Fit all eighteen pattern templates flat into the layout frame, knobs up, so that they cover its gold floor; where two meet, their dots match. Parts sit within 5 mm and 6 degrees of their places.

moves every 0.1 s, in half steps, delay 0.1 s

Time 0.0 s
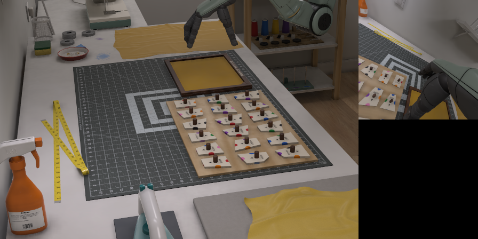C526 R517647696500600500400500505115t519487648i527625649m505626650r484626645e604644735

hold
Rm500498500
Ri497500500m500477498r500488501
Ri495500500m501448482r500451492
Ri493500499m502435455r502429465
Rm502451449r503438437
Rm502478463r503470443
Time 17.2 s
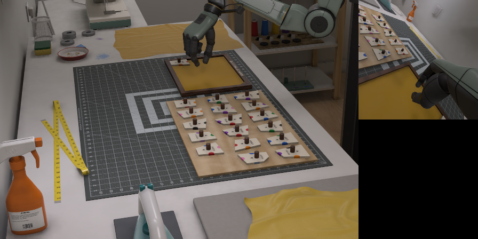C526 R514678729500600501419500441010t520536648i521578650m508552590r487549580e613647734

R555500391i500501501
R555500391
R557500391
R557502391497498500500
R555500391
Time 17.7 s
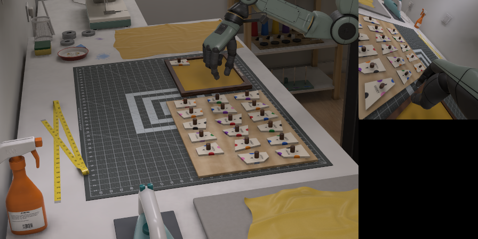C526 R528678702500600501420500440011t520535648i521578651m508552590r487549580e630650727

R556500392
R554500393
R551502396
R550500403
R547500412
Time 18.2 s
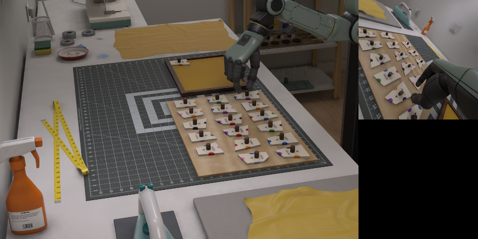C526 R544678670500600501420500440011t520535648i521578651m508552590r487549580e638651727

R537504425
R530508440499498499500
R522512456
R516514470
R508514482
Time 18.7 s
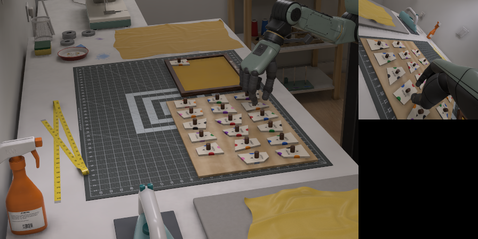C526 R551681657500600501420500440011t520535648i521578651m508552590r487549580e638651727

R505510490
R503506497
hold
R500500500
hold
R500502500
R500510500
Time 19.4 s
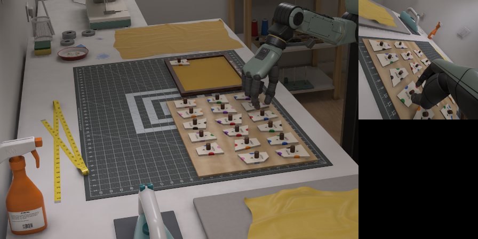C526 R551682656500600500420500440011t520535648i521578651m508552590r487549580e638651727

R500518500i500497500
R500522500t500501500i500497499
R500520500t500505499i500493498m500500498r500500498
R500514500t500502501i500497500m501500500r500499500
R500508500i500501500m500500501r500500501
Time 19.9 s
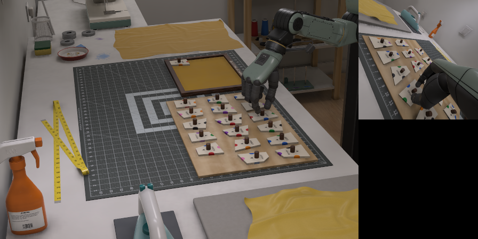C526 R552687656500600500420501440006t520537648i521573649m508553589r487549579e639651728

R500504500t500501500i500499500m500500501r500500501
Rt500501500i500499500
Rt500503499i500499500
Rt500506499i500496499m500500497r500500498
Rt500502500i500499500m500500499r501500500
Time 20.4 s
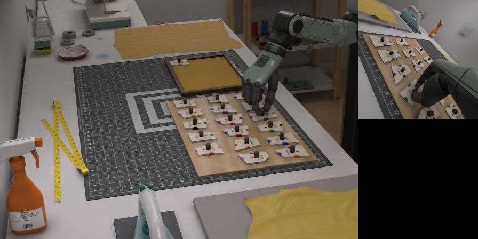C526 R551688656500600500420500440003t520540648i521572650m508553589r487548579e640651728

Rt500503501i500497501m500500501r500500501
Rt500499500i500501500m500500501r500500501
Rt501505499i501495499m500500499r499500499
Rt501509497i502492497m500500496r500500496
Ri501491497
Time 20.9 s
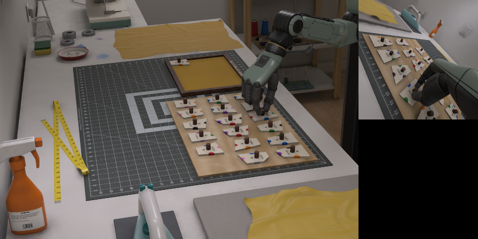C526 R551688656500600500420500440000t520543648i522570650m508553588r486548578e640651728

Rt500509497m500500496r500500496
Rm500500496r500500497
Rm500500496r500500497
Rt501508498i501492498m500500496r500501497
R500498500
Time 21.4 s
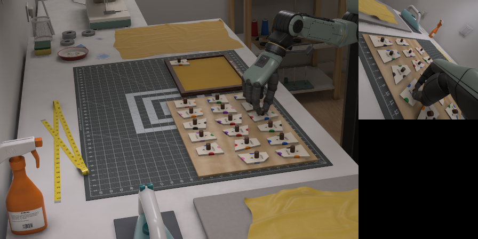C526 R551688656500600500420500440000t519543648i522570649m508553582r487549573e640651728

R500490500m500500496r500501497
R499480501
R497472508m500500497r500501497
R492470524m500501497r500501497
R485470540
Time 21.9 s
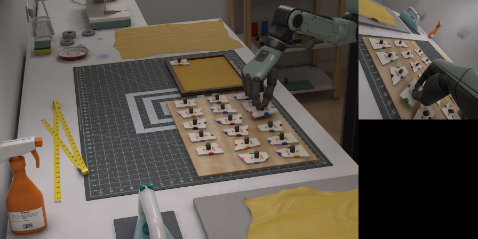C526 R551682659500600500420500440000t519543648i521570650m508553577r486550569e639651728

R479476560
R471484584500502500500
R466492599
R463498604
R463502607
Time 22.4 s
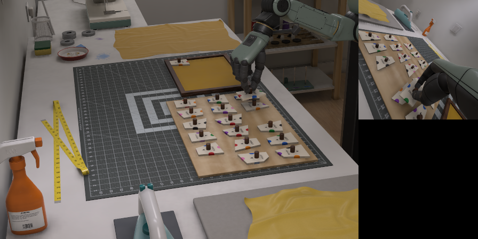C526 R543678682500600499420499440000t519543648i521570650m508554576r487551568e641651728

R461502609503502500500
R461500609
R458500611503502500500
R458500617
R458500620501502499500
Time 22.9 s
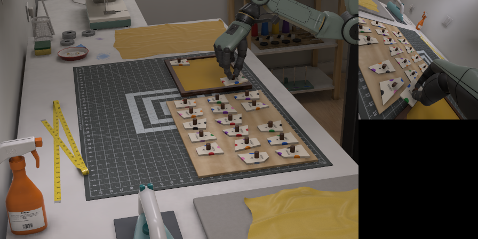C526 R530678716500600499419499441000t519543648i521570650m508554576r487551568e634651728

R455500623
R455500625503502500500
R455500625
R456500624503502500500
R456500624
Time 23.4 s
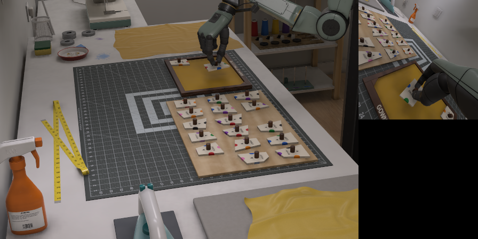C526 R519678747500600499418499442000t519543648i521570650m508554576r487551568e616648737

R459500616501502499500t502508497r500501500
R461498606
R468502589503502500500
R476508571
R482518552
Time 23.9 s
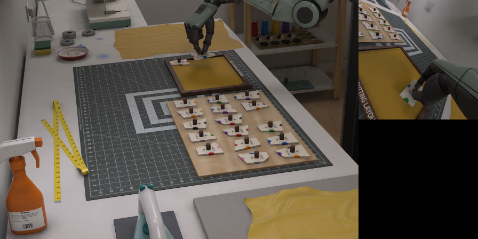C526 R510680775501600499418500443000t520543648i521570650m508554576r487551568e602641751

R487524536501502501500
R490526522
R495520513
R498512504
hold
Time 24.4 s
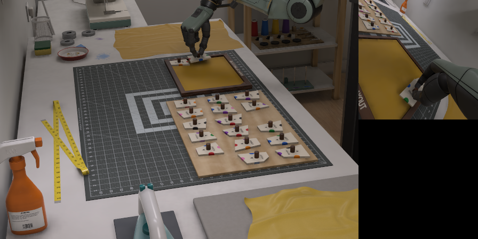C526 R508685781500600499417500444000t520543648i521570650m508554576r487551568e600639754

hold
hold
R501502499
R501504499500498500500
R501506499
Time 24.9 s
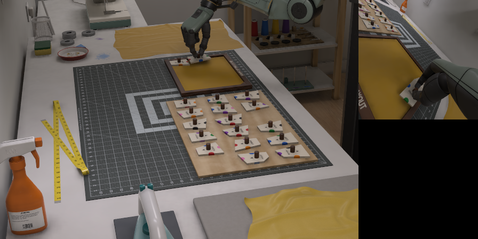C526 R508686781500600500418500443000t520543648i521570650m508554576r487551568e600639754

R500508500
R500510500
R500508500
R497506500
R496502501500498500500
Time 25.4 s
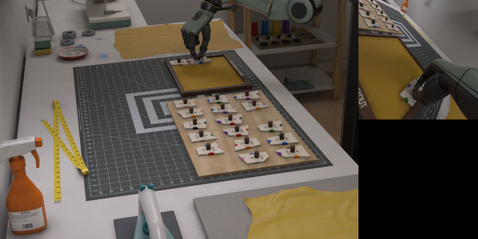C526 R507688781500600500418500443000t520543648i522569650m508554576r487551568e600639754

R496500501
hold
hold
hold
Rt501504499i501496499
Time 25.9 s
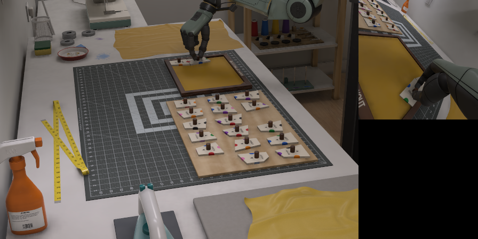C526 R507688781500600500418500442000t520543648i522569650m508554576r487551568e599639754

Rt500499500i500499500
Ri500501500
hold
Rt500500499i500501500
Rt500499500i500502500
Rt500495500i499506500m500500501r500500501
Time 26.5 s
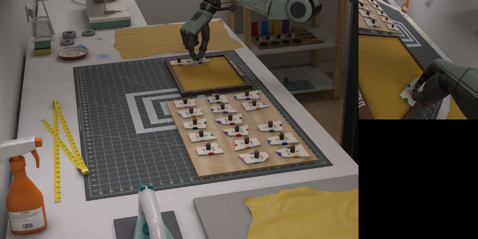C526 R507688781500600500418500443003t520541648i522571650m508554576r487551568e599639754

Rt500491501i499509500m500500502r500498505
Rt500493501m500499508r500499506
Rm500499506r500499506
Rm500499509r500499506
Rm500500506r500499506
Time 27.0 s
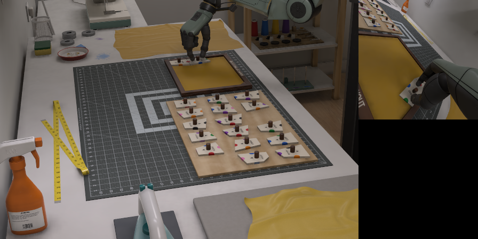C526 R507688781500600500418500443015t519533649i521580650m508553583r487550575e599639754

Rm500500506r500499504
Rr500499502
hold
Rr500500501
hold
R500496500
R501486499
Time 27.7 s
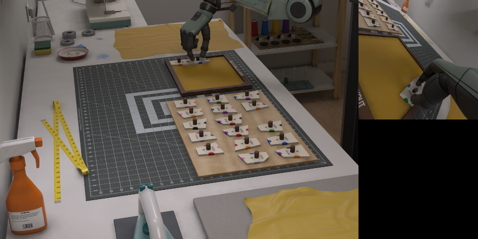C526 R507688781500600500418500442015t519533649i521580650m508552589r487549580e599639754

R502476496
R501472489500498500500
R498472474500496500500
R499472457500492500500
R500478435500488500500t500501500
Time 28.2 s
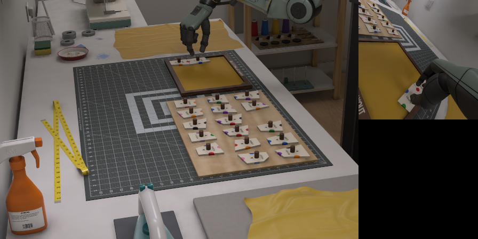C526 R507680775500600500420500440015t519533649i521580650m508552589r487549580e599640752

R498486412500486500500t500505499i500496499r500500499
R499494395499482499500t500502500i500499500r500499500
R498498382499480499500
R497500375500480500500t500504499i500497499m500500499r500500499
R499500374499478501500t500499500i499501500m500500501r500501500
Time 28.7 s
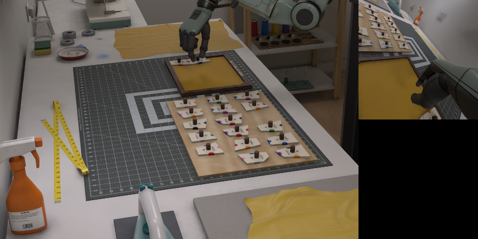C526 R506678746500600501431501427011t519535648i521578650m508553589r487548580e601643741

R499500374497478500500t500503499i500497499m499500500r500501499
R497498375497480500500t501505499i501495499m500500497r500500497
R497500375500480500500t501509498i501491498
R497500375500478500500m500500496r500500496
R497500372497478500500t499494502i499506502m500500503r500500503
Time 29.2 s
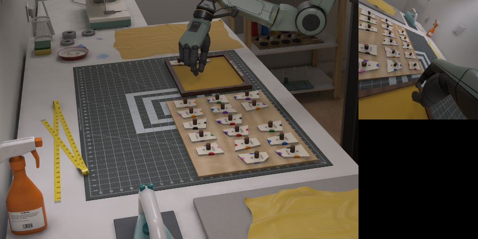C526 R506678707500600501450501414000t521544646i522570648m508552585r487549575e600643731

R497500372497478500500t499491502i499507502m500500503
R497500375497478500500
R497500375497480500500m500500502
R496498374499480501500
R497498372499478501500
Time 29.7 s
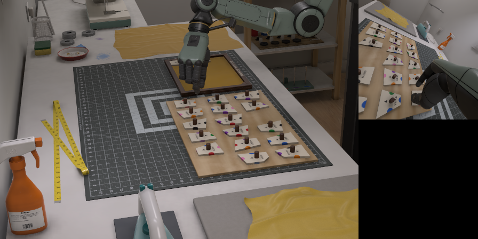C526 R505678676501600501467501406011t519535649i521577650m508552590r487549580e593640719

R497498372497478503500
R497500375496480501500
R497500381497480500500
R497498389499482501500
R496500406499484501500
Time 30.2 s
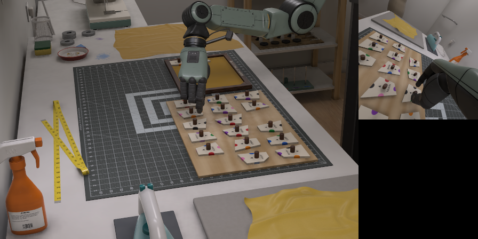C526 R505678642501600501486501401011t519535649i521577650m508552590r487549580e583631705

R496504425499488501500
R497508443499490501500
R499512460499492501500
R497512476
R498512486497498500500
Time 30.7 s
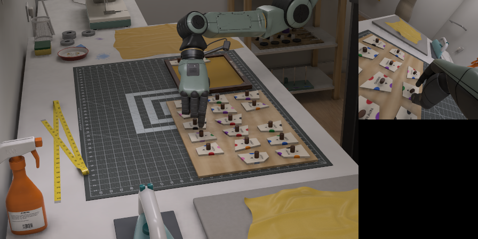C526 R505681627500600501495501400011t519535649i521577650m508552590r487549580e578625696

R499508493
R499502499499500501500
hold
hold
hold
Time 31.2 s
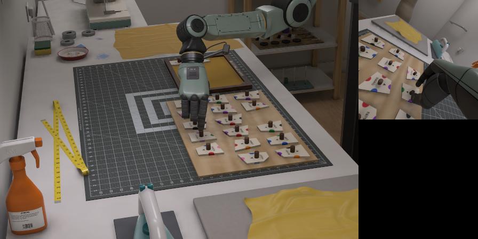C526 R504682626500600500495500400011t519535649i521577650m508552590r487549580e577624696

R500510500
R500522500t500502500i500499500
R500524500
R499520501t500506499i500495499m500500498r500500498
R499514501t500502500i500498500m499500500r500499500
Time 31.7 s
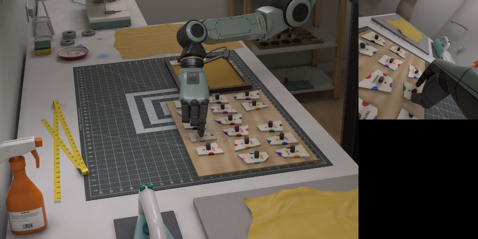C526 R504687626500600500495500400008t520537648i521576650m508552590r487549579e577624696

R500508500t500499500i500501500r500500501
Rt500502500i500498500m500500499r500500499
Rt500500501i500500501m500500501r500500501
Rt500504500i500497500
Rt500504500i500496500m500500501r500500501
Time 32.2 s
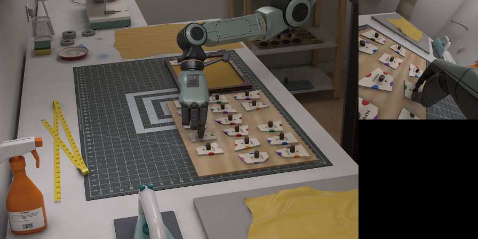C526 R504688626500600500495500400004t520540649i521574650m508552590r487548580e577624696

Rt500505500i501495500
Rt500504500i501496500
Rt500500499i500499500
Rt500503498i500496498m500500499r500500499
Rt501507497i501492497m500500496r500500496
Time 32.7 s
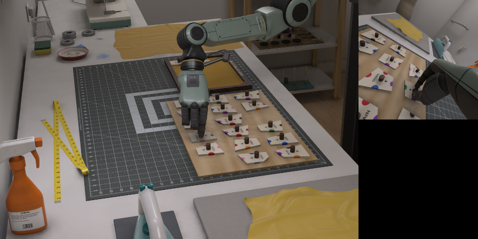C526 R504688626500600500495500400001t520542648i521571650m508552590r487548580e577624696

Rt501510497i502491497
Ri501492498m500500496r500500496
Rm500500496r500500497
Rm500500496r500500497
Rm500500496r500500497
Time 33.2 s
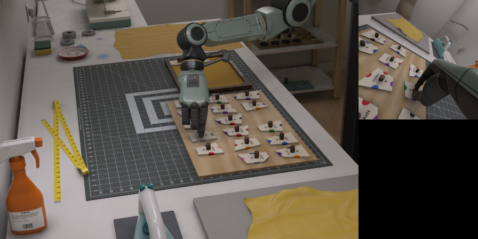C526 R504688626500600500495500400000t520543648i521569650m508553583r487548574e577624696

Rm500500496r500501497
hold
R501492501m500500496r500501497
R501484501
R501476507500504500500
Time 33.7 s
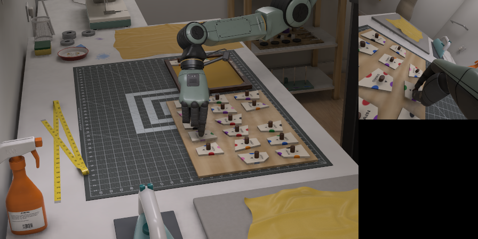C526 R504686626500600500495500400000t520543648i521570650m508553578r487550570e577624696

R502470517500510500500m500501498r500501498
R505468536500520500500
R507474553500530500500
R511484571501542499500
R512490584501550499500
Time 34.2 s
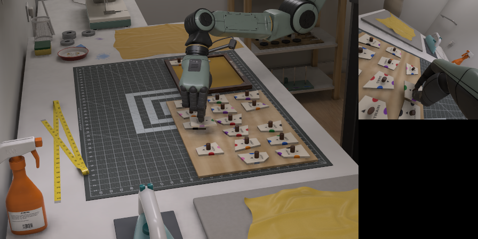C526 R506679641500600500467500406000t520543648i521570650m508554576r487551568e587634704

R514496598500558500500
R516500615500566500500
R517502625501572499500
R518502630501574499500
R518502630501574499500
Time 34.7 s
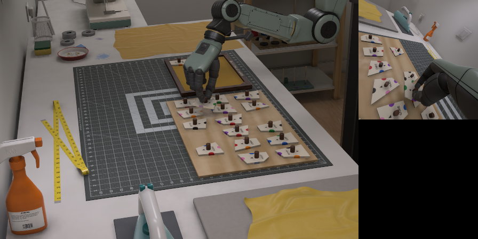C526 R510678670500600499420499440000t520543648i521570650m508554576r487551568e610646718

R517502628503576500500
R515502630503576500500
R517502631503576500500
R517500631504576499500
R517500631503576497500
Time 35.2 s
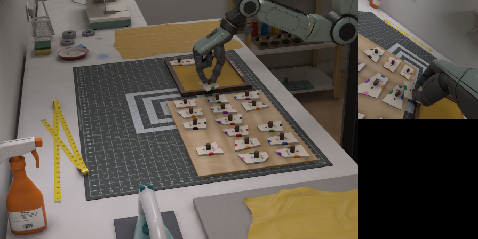C526 R515678705500600499400500508000t520543648i521570650m508554576r487551568e625650724

R515502630501576499500
R518504630504576499500
R517500631504576499500
R517500631504576499500
R517500631504576499500
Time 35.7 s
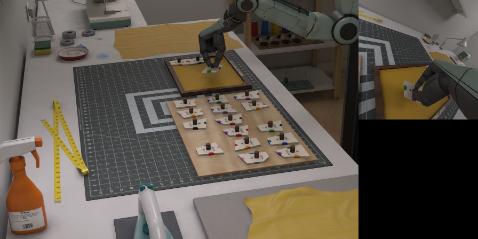C526 R521678745499600499436501576000t520543648i521570650m508554576r487551568e626650727

R517500631503576497500
R516500624503572497500
R513502612503566497500
R511504595503556497500
R509508578504546499500
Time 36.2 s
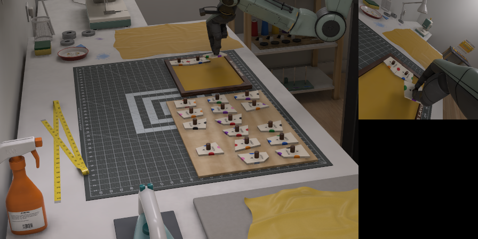C526 R524679773500600499487501599000t520543648i521570650m508554576r487551568e614648731

R507516558503536500500
R505526541501524499500t502508498i501492497r500501500
R503526527501516499500
R501522516501510499500
R501512507
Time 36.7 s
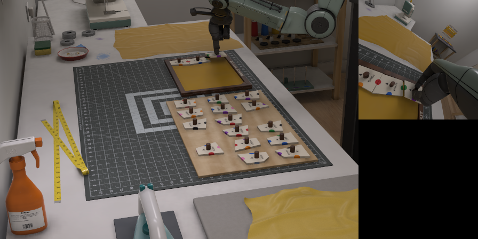C526 R526685784500600499509501600000t520543648i522569650m508554576r486551568e609646734

R501504501
hold
hold
R500502500501496501500
R500504500501494501500
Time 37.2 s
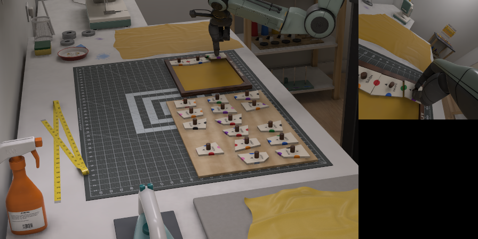C526 R526686784500600500507500600000t520543648i522569650m508554576r486551568e610646734

R500506500
R500508500
R500510500
R500510500
R499506499
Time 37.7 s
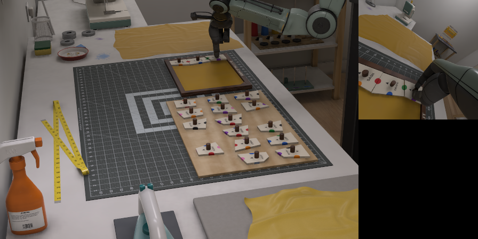C526 R526688784500600500507500600000t520543648i522569650m508554576r486551568e610647734

R499502499500498500500
hold
hold
Rt501506498i501494498
Rt500502499i500498499
Rt500499500i500501500
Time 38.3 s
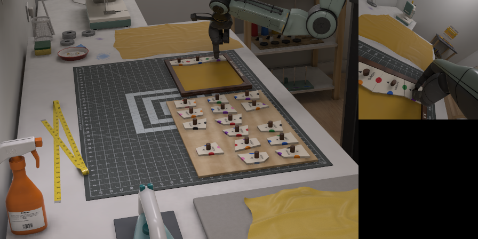C526 R525688784500600500506500600000t520543648i522570650m508554576r486551568e610647734

hold
Rt500499500i500501500
Rt500499500i500501500
Rt500497500i499503500
Rt500493500i499507500m500499503r500499503
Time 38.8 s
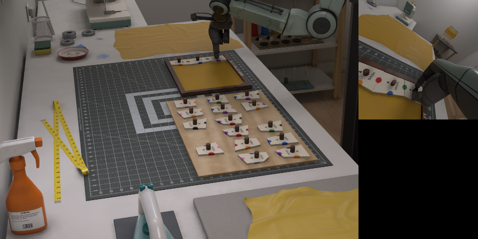C526 R525688784500600500506500600003t520540648i521572650m508554576r486551568e611647734

Rt500492500i499507500m500500505r500498507
Ri499506500m500497507r500497508
Rm500499508r500498508
Rm500501505r500499505
Rm500501505r500500503
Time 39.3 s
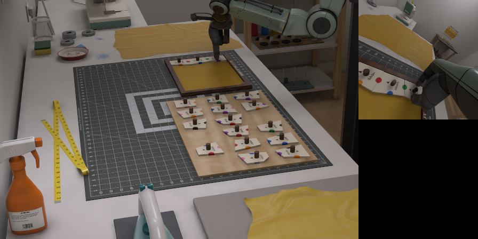C526 R525688784500600500506500600014t520533648i520580650m508552585r487548578e611647734

Rr500500502
Rm500500503
Rm500500502
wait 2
R500492500
R501480499
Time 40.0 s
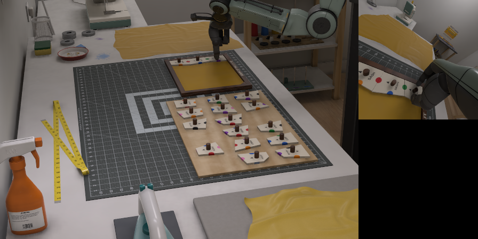C526 R525688784500600500506500600014t520533648i520580650m508552589r487548580e610647734

R502474493499496499500
R504472483499492499500
R507472466500484500500
R511474447500474500500i500499500
R516480423500462500500t500499500i500499500
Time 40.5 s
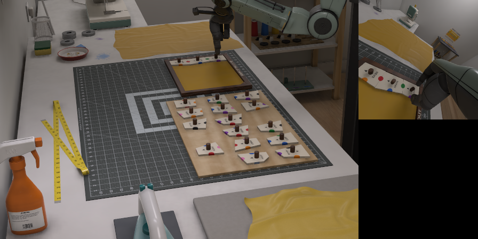C526 R527681778500600500496500600014t520533648i520580650m508552589r487548580e614648731

R521488402500454500500t500503499i500496499m500500499r500500499
R525496385500446500500t500500501i500499500m500500501r500501500
R525500377499438499500t500499500i500501500r500500501
R527502372497436500500t500501500i500498500m499500500r500500499
R526502371497438500500t500501500i500500501m499500500r500499500
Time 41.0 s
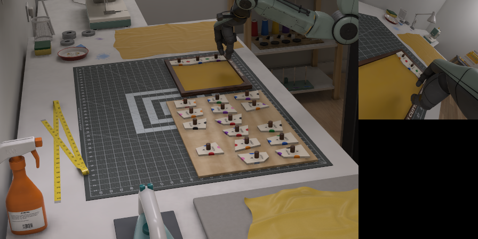C526 R533678749500600501449499586014t519533648i520579650m508552590r487549580e635651727

R527502370497436500500t500501500i500499500
R527502370497436500500t500505499i500496499m500500499r500500499
R526502371497436500500t500501501i500499500m500501500r500501500
R524500369496436498500t500502500i500496500
R526500371496436498500t500504499i501494499m500500498r500501498
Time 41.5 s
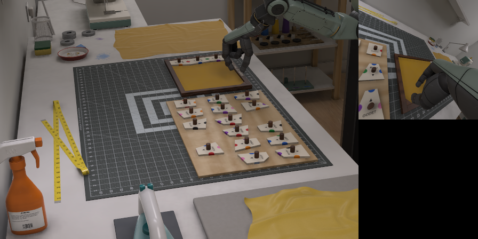C526 R541678709500600502407499536010t520536649i521577650m508553589r487549579e647650730

R526502371496436498500t500499500i500501500m500500501r500500501
R526502368496436498500
R526500368496438498500
R526500368496436498500
R526502368496436498500
